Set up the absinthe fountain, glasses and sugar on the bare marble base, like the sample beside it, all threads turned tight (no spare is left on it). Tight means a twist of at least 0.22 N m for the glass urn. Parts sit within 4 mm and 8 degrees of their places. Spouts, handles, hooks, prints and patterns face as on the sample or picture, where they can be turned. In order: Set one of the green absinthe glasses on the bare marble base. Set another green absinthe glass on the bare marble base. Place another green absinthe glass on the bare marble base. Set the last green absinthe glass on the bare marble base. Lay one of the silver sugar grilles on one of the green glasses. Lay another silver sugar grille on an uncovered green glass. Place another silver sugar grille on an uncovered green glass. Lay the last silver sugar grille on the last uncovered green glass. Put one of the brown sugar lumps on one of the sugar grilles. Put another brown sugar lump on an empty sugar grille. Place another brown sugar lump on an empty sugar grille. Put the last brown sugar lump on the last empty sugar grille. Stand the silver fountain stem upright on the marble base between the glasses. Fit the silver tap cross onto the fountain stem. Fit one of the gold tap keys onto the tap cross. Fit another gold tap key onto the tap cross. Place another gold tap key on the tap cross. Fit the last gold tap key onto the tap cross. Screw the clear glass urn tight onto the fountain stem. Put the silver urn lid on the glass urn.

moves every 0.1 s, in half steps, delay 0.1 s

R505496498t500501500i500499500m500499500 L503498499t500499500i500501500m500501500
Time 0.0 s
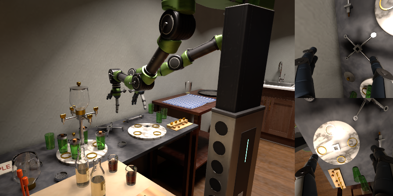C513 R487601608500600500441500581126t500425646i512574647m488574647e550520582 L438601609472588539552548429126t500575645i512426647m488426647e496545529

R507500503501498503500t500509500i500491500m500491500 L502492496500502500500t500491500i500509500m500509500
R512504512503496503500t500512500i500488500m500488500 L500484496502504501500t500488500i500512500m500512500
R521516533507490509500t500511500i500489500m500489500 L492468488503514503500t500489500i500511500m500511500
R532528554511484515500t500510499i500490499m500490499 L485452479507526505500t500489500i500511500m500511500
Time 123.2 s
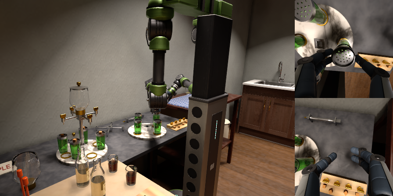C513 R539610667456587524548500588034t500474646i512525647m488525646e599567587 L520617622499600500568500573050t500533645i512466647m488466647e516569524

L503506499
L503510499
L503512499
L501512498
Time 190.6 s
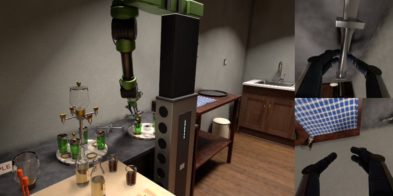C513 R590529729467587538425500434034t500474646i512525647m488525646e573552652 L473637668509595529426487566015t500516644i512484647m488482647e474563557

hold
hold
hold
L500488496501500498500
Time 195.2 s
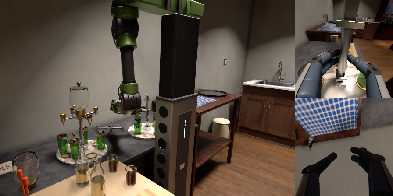C513 R590529729467587538425500434034t500474646i512525647m488525646e573552652 L501608602572523566567501426015t500516644i512484646m488483646e480566503

L502502501495504502500
L505504504492506503500
L506504507491506505500
L504506506493506506500
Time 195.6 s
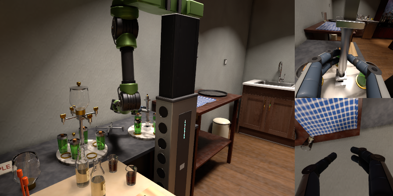C513 R590529729467587538425500434034t500474646i512525647m488525646e573552652 L501608602573525564566500425015t500516644i512484646m488483646e479567504

L503508503
L500512500497502501500
L501514498
L499514497
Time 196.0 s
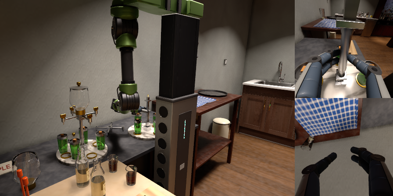C513 R590530729467587538425500434034t500474646i512525647m488525646e573552652 L502610604574529561564499423015t500516644i512484646m488483646e478567506

L499514497
L500514496
L499512497t500471485i500526487m500528487
L501512498
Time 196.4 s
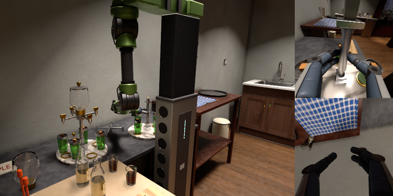C513 R590529729467587538425500434034t500474646i512525647m488525646e573552652 L502613603574529561564498423015t500516644i512484646m488483646e477567506

L501514498
L502514496
L500514496
L500514496
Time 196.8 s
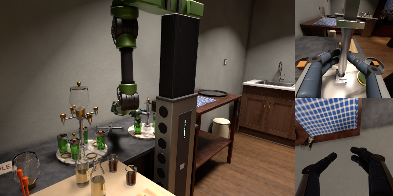C513 R590530729467587538425500434034t500474646i512525647m488525646e573552652 L502615604574529561564498423015t500516644i512485646m488483647e477568507

L499514497
L499514497
hold
hold
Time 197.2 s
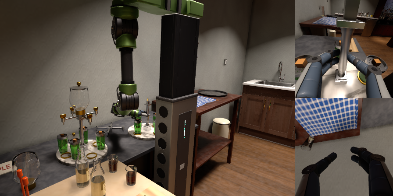C513 R590530729467587538425500434034t500474646i512525647m488525646e573552652 L502618603574529561564498423015t500516644i512485646m488483646e477568508

hold
L501498498
hold
hold
hold
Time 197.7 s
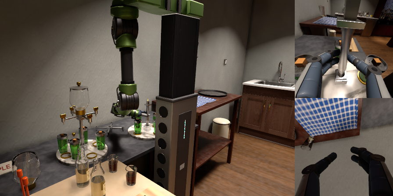C513 R590530729467587538425500434034t500474646i512525647m488525646e573552652 L502618603574529561564498423015t500516644i512485646m488483646e477568508

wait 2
Lt500481491i500518492m500519492
L498498495t500495499i500504499m500505499
Lt500501500i500499500m500499500
L496498494t500502500i500498500m500498500
L495496491t500503500i500497500m500497500
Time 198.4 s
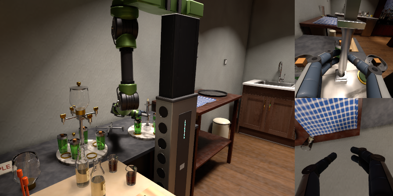C513 R590529729467587538425500434034t500474646i512525647m488525646e573552652 L502617603574529561564498423018t500518645i512483647m488482647e477568508

L488492488t500505500i500494500m500495500
L477488482503500503500t500514500i500486500m500487500
L464482477505498509500t500517501i500483500m500484500
L446474480510496522500
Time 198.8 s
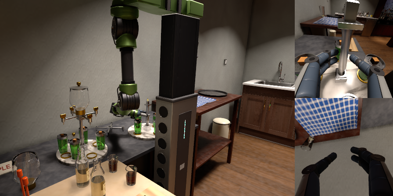C513 R590529729467587538425500434034t500474646i512525647m488525646e573552652 L500617602574529561564499423032t500525645i512477647m488475647e478568507

L429466484516494535500t500507500
L410460497522494550500
L397456507528494563500
L388462510528500572500i500499500
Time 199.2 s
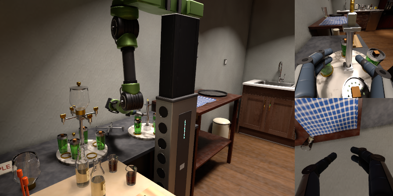C513 R590529729467587538425500434034t500474646i512525647m488525646e573552652 L490612600567535565565515426057t500538646i512464647m488463647e482566504

L385474506527506576500
L386498498521516576500
L391524492513528573500
L396548496506542570500
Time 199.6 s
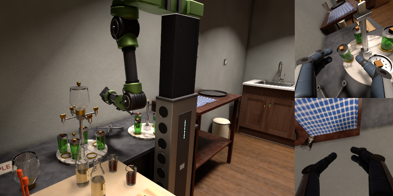C513 R590530729467587538425500434034t500474646i512525647m488525646e573552652 L474608601553547571554546429058t500538645i512463647m488463647e485566505

L399562504499554565500
L396564515493562560500
L395556519488564556500
L392542514481562557500
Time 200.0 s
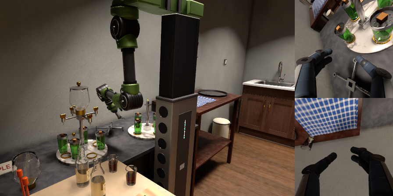C513 R590529729467587538425500434034t500474646i512525647m488525646e573552652 L455617601548565559510563423058t500538645i512463647m488463647e479568513

L393528501475558559500
L403520488469552563500
L417520481465546563500
L441530491464544565500
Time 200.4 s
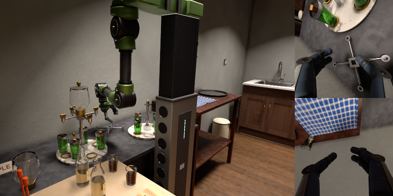C513 R590530729467587537425500434034t500474646i512525647m488525646e573552652 L438623602540585535466549420058t500538645i512463647m488463647e470569525

L465544507466546562500
L489556526469548554500
L504560536473546543500
L512550533481538531500
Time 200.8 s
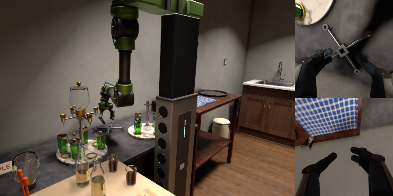C513 R590529729467587538425500434034t500474646i512525647m488525646e573552652 L430630602514598511435517426058t500538645i512463647m488463647e468569530

L513536525488528519500
L510520513495516511500
hold
hold
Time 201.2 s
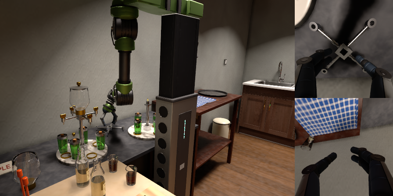C513 R590530729467587537425500434034t500474646i512525647m488525646e573552652 L431637607501600500421501439058t500538645i512463647m488463647e468569535

L501500498500500500500
hold
hold
L499506497
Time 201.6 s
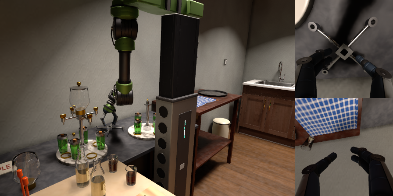C513 R590529729467587538425500434034t500474646i512525647m488525646e573552652 L431637607500600500420500439058t500538645i512463647m488463647e468569535

L499516497
L500530496
L500542496
L499542497
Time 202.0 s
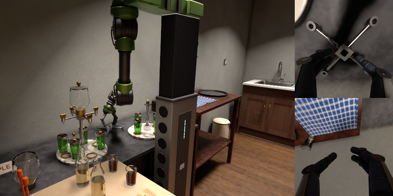C513 R590530729467587538425500434034t500474646i512525647m488525646e573552652 L431639607501600500420500439058t500538645i512463647m488463647e468568536

L499534497500498500500
L501520498
hold
hold
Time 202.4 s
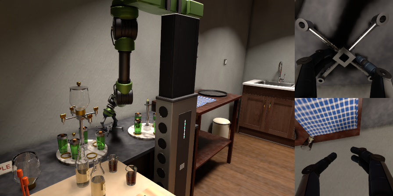C513 R590529729467587538425500434034t500474646i512525647m488525646e573552652 L431645607501600500421500439058t500538645i512463647m488463647e467568537

hold
Lt500496500i500504500m500504500
Lt500495500i500505500m500505500
Lt500495500i500505500m500505500
Lt500495500i500505500m500506500
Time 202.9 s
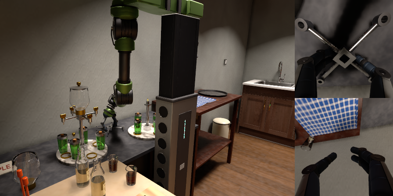C513 R590529729467587538425500434034t500474646i512525647m488525646e573552652 L431646607501600500421500439055t500536645i512465647m488465647e467568537

Lt500495500i500505500m500506500
Lt500495500i500505500m500506500
Lt500495500i500505500m500506500
Lt500501500i500501500m500506500
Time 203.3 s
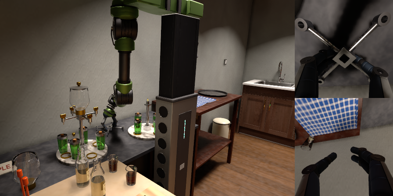C513 R590530729467587538425500434034t500474646i512525647m488525646e573552652 L431646607501600500421500439041t500530646i512471647m488472647e467568537

Lt500499499i500501499m500502499
Lt500492498i500506498m500505498
Lt500484496i500511497m500509497
Lt500481494i500514496m500513496
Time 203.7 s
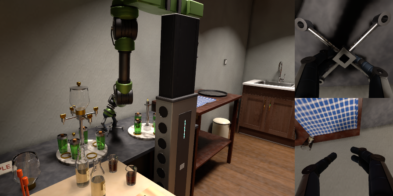C513 R590530729467587538425500434034t500474646i512525647m488525646e573552652 L431646607501600499421500439038t500529645i512473646m488475647e467568537

hold
L499492497t500489498i500511498m500510498
L498484495500502500500t500490498
L494466489500506500500
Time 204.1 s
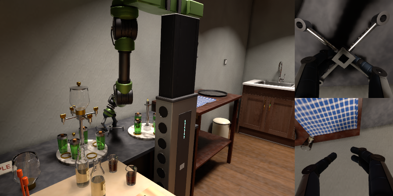C513 R590529729467587538425500434034t500474646i512525647m488525646e573552652 L431646607501600499421500439036t500527645i512473646m488475647e467568537

L487448479500512500500i500510498m500508498
L476426469500522500500
L468408457502530501500t500486496i500511497m500509497
L461396449502538501500t500485496i500513497m500511497
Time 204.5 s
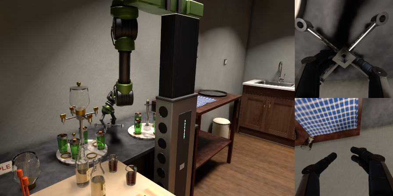C513 R590530729467587537425500434034t500474646i512525647m488525646e573552652 L429637604501600499416500445036t500528645i512473647m488476647e468569533

L457392443500542500500t500483494i500514496m500512496
L454390440500544500500t500483495
L453390437499544502500t500484495
L453390437499546502500i500515496
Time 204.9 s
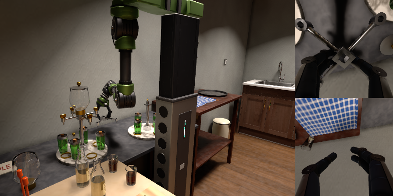C513 R590529729467587538425500434034t500474646i512525647m488525646e573552652 L422620595501600500406501465034t500526645i512473646m488477646e471569523

L453390437499546502500
L451392434500546500500
L451394434500546500500
L453406437499544502500
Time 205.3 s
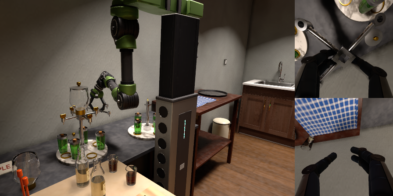C513 R590529729467587538425500434034t500474646i512525647m488525646e573552652 L414603586501600500401501490034t500527645i512473646m488477646e475569517

L458420446499540502500
L466442456499532502500
L476462469499522502500
L487480479500514500500
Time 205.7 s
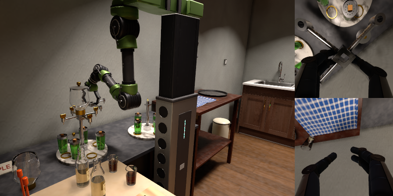C513 R590529729467587538425500434034t500474646i512525647m488525646e573552652 L408592578501600500400501509034t500527645i512473646m488477646e478569516

L494490489
L499496493500502500500
hold
hold
hold
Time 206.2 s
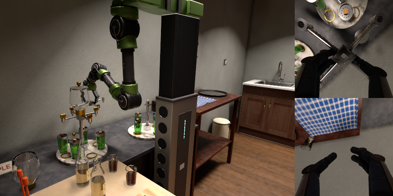C513 R590529729467587538425500434034t500474646i512525647m488525646e573552652 L406589576500600500401500515034t500526645i512473646m488477646e478569516

hold
hold
L502500496
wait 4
B496497500
